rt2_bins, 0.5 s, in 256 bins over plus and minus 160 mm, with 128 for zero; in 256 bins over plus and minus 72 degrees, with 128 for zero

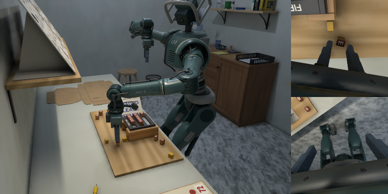R 273 -50 289, 0 0 -100, 0 -100 0, 110. L 441 496 63, -1 -1 -100, -4 100 -1, 32. Base. Camera 386 1398 628, -7 -92 -39, -100 7 1

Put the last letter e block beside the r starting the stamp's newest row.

0 128 128 128 128 128 128 0 130 130 124 128 128 126 181 128 128 128
